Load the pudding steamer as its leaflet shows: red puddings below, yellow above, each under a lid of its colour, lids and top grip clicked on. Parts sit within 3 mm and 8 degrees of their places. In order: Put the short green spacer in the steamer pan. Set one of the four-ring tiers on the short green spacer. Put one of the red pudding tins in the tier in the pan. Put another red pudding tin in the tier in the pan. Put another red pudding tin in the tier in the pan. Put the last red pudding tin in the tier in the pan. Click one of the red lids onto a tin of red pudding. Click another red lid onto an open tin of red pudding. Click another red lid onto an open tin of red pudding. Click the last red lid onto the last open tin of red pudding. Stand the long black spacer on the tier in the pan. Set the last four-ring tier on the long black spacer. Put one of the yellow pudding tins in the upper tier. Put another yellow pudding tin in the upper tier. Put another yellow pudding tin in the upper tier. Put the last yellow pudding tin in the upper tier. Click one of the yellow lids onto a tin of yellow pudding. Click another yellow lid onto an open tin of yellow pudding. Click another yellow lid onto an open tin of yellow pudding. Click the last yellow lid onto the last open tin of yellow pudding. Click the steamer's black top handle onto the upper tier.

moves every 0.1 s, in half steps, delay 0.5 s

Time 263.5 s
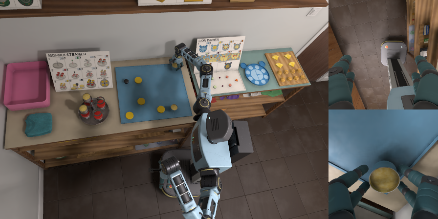C564 R577891543500600500429500570053t519465631i519535631m481534631r481465631e618819480 L546815306500600500495500600112t519566631i519434631m481434631r481566631e585779243

hold
hold
hold
Rt500506500i500494500m500494500r500506500
Rt500512500i500488500m500488500r500512500
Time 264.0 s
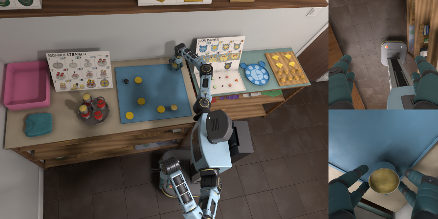C564 R577891543500600500429500570053t519465631i519535631m481534631r481465631e618819480 L546815306500600500495500600112t519566631i519434631m481434631r481566631e585779243

Rt500512500m500488500r500512500
Rt500502500i500499500m500498500r500502500
Rt500503499i500494498m500493498r500506498
Rt500509497i500484495m500483495r500516495
R500494497t500515495i500476492m500475491r500524492
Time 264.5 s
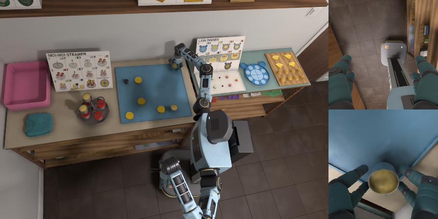C564 R577891543500600500429500570048t519468631i519532631m481532631r481467631e618819480 L546815306500600500495500600112t519566631i519434631m481434631r481566631e585779243

R497468490498498501500
R486442478498494501500i500479493m500478492
R463434447500480500500t499513496
R439446415500468500500
R420468390500456500500
R411484379498452501500
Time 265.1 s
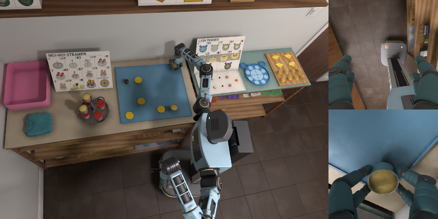C564 R576890542500600500428500570033t519475630i519525630m481525631r481474631e619818480 L546815307500600500495500600112t519566631i519434631m481434631r481566631e585779243

R407494374498450501500e496502501
R406498373498452501500e483504504
R406498373498452501500e470504507
R407496371498450501500e457500510
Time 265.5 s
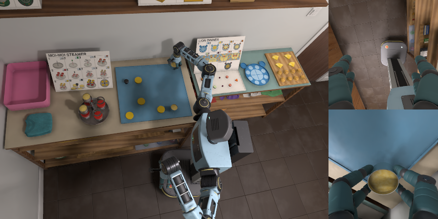C564 R569881533500600500420500560033t519475630i519525630m481525631r481475631e624816479 L546815306500600500495500600112t519566631i519434631m481434631r481566631e585779243

R407496371498450501500e442500509
R407496371498450501500e432502510
R406498373498450501500e421504509
R408498376497452500500
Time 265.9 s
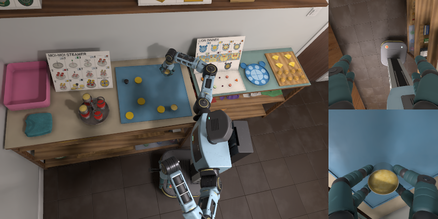C564 R554880512500600501406500535033t519475630i519525630m481525631r481475631e622816480 L546815306500600500495500600112t519566631i519434631m481434631r481566631e585779243

R420498390498458501500
R437498409498466501500
R462498443498478501500
hold
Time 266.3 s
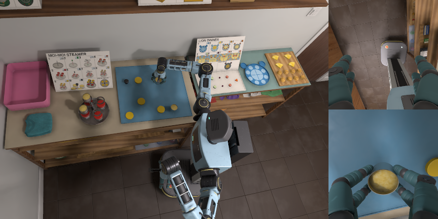C564 R537880491500600501400500507033t519475630i519525630m481525631r481475631e611816481 L546815306500600500495500600112t519566631i519434631m481434631r481566631e585779243

hold
hold
hold
hold
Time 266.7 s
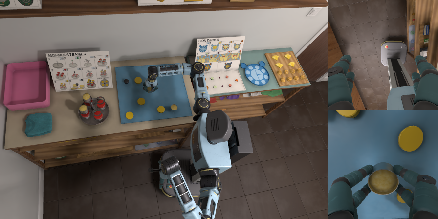C564 R524880473500600500402500482033t519475630i519525630m481525631r481475631e599817481 L545815306500600500495500600112t519566631i519434631m481434631r481566631e585779243

B503502498
B507507494
B513512490
B518517486
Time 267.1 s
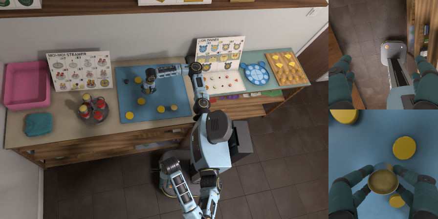C564 R523880471500600500402500480033t519475630i519525630m481525631r481475631e598817481 L546815306500600500495500600112t519566631i519434631m481434631r481566631e585779243

B524522482
B528527478
B533530475
B538534471
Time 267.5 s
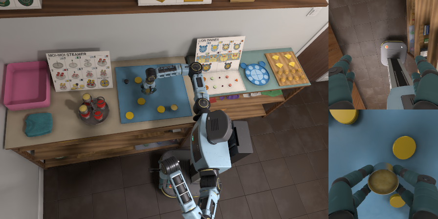C564 R522880471500600499402499481033t519475630i519525630m481525631r481475631e598817479 L544815306500600500496500600112t519566631i519434631m481434631r481566631e580779241

B542537468
B545541465
B548543463
B551546461
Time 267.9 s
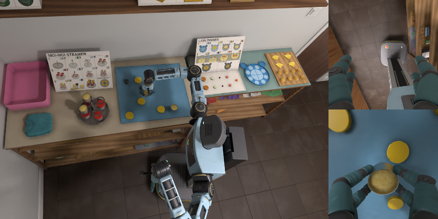C564 R519880466500600500401500486033t519475630i519525630m481525631r481475631e594817469 L531815300500600500502500600112t519566631i519434631m481434631r481566631e563779233

B553547460
B555549459
B556549458
B557550457
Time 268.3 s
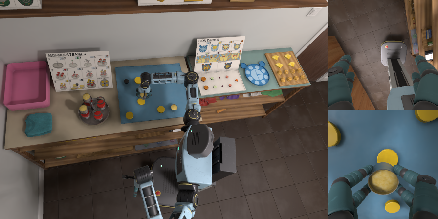C564 R512880459500600500400500496033t519475630i519525630m481525631r481475631e588817455 L509815293500600500511500599112t519566631i519434631m481434631r481566631e533779223

B556550457
B556549458
B554548459
B553547460
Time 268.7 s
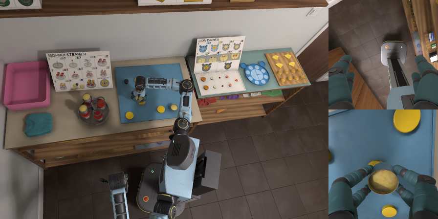C564 R503880451499600500400500508033t519475630i519525630m481525631r481475631e578817438 L480815287500600500523500597112t519566631i519434631m481434631r481566631e495779214

B550545461
B547542464
B544539467
B540536469
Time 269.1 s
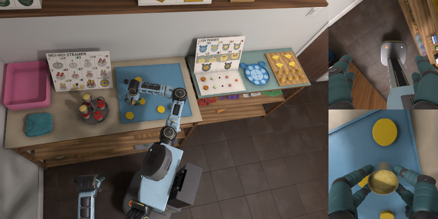C564 R493880444500600500402500520033t519475630i519525630m481525631r481475631e565817422 L450815284500600500535500594112t519566631i519434631m481434631r481566631e456779210

B536532472
B531529476
B527525480
B521520483
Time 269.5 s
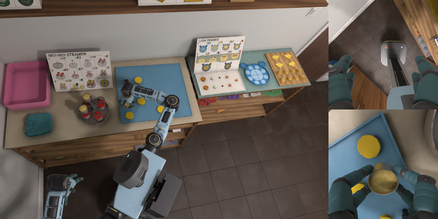C564 R484880439500600500405500531033t519475630i519525630m481525631r481475631e554817410 L423815284500600500545500589112t519566631i519434631m481434631r481566631e422779210

B516515488
B511510492
hold
hold
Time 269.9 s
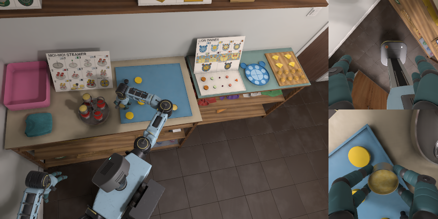C564 R476880436500600500407500538033t519475630i519525630m481525631r481475631e545817402 L404815287500600500552500585112t519566631i519434631m481434631r481566631e399779213

hold
hold
hold
hold
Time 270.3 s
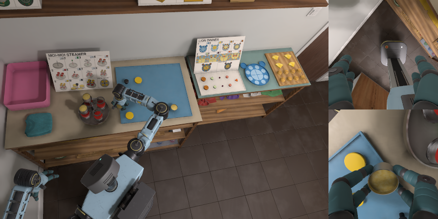C564 R473880435500600500409500541033t519475630i519525630m481525631r481475631e541817399 L396815288500600500555500584112t519566631i519434631m481434631r481566631e391779214

hold
hold
R482460491500494500500
R460424487500486500500
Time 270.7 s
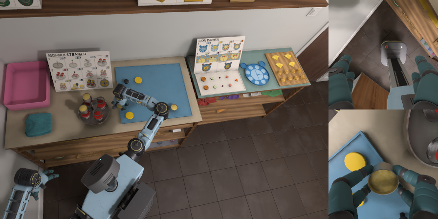C564 R474880435499600500409499541033t519475630i519525630m481525631r481475631e541817399 L397815288500600500555500584112t519566631i519434631m481434631r481566631e391779214

R441390479500480500500
R433380476500478500500
R431374474500476500500
R428374474500474500500
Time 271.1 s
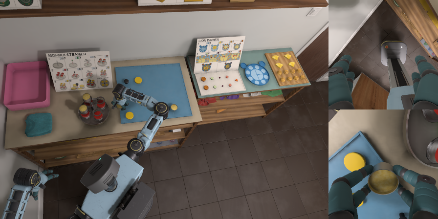C564 R474880435500600500409500541033t519475630i519525630m481525631r481475631e541817400 L396815288500600500555500584112t519566631i519434631m481434631r481566631e391779214

R416390469500470500500
R402412465500466500500
R399446464500466500500e405472517
R410474468500470500500
